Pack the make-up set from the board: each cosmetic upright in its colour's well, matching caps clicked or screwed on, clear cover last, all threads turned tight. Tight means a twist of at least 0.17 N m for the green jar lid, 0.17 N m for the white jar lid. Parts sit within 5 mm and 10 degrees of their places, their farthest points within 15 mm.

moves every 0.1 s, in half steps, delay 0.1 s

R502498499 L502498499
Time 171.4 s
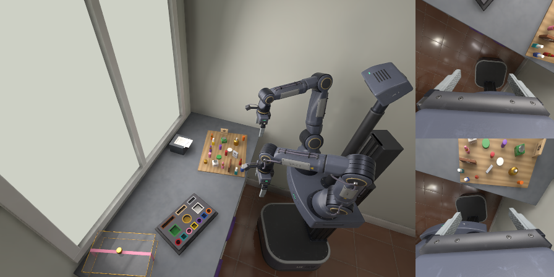C544 R580718499500600500499500600110e655650520 L568729408500600500498500600110e635651372

B504499495
B513495482
B525490466
B536486451
B544483440
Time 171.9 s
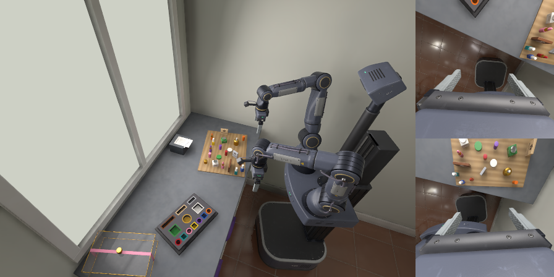C544 R577718508500600500506500600110e653650523 L559729417500600500505500600110e626651376

B549480432
B550479431
B546481436
B539484446
B530488458
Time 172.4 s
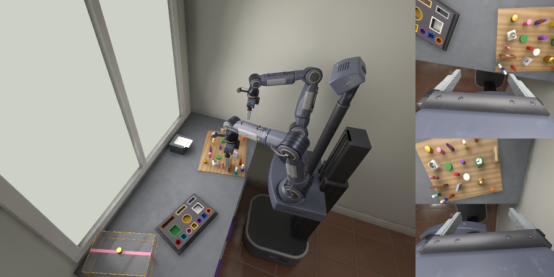C544 R571718541500600500529500596110e649650536 L532729457500600500529500596110e588651400

B518493474
hold
hold
R503498495
hold
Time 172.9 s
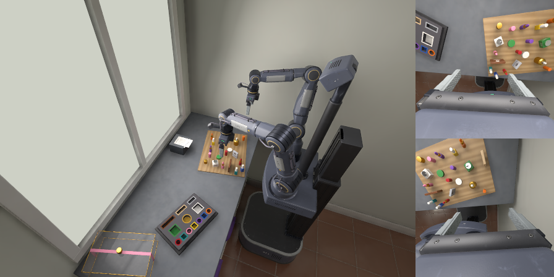C544 R572718549500600500535500594110e649650541 L528729468500600500535500594110e577651410

hold
hold
hold
L502512529500500500460
R502498501 L502524560500500500460
